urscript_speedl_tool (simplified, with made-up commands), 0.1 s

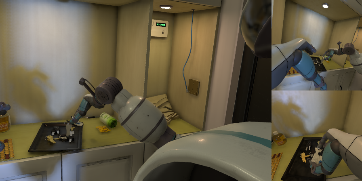R -248 357 946, -61 79 -2, -6 -2 100, 41, tips 24 16 147, 22 100 147, 9 56 79. L -363 258 595, 63 55 54, 35 42 -84, 119, tips 21 14 152, 30 -130 154, 6 -130 154. Camera 1516, 1 22 97, 100 -6 0

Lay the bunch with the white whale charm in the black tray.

right: speedl(in_tool([0.055, 0.020, 0.220, -0.06, -0.05, 0.05]), a=5)
right: rq_move(199)
right: set_thumb([0.000, 0.000, 0.000])
right: set_index([0.000, 0.000, 0.000])
right: set_middle([0.000, 0.000, 0.000])
left: speedl(in_tool([0.000, 0.000, 0.000, 0.00, 0.00, 0.00]), a=5)
left: rq_move(0)
left: set_thumb([0.000, 0.000, 0.000])
left: set_index([0.000, 0.000, 0.000])
left: set_middle([0.000, 0.000, 0.000])
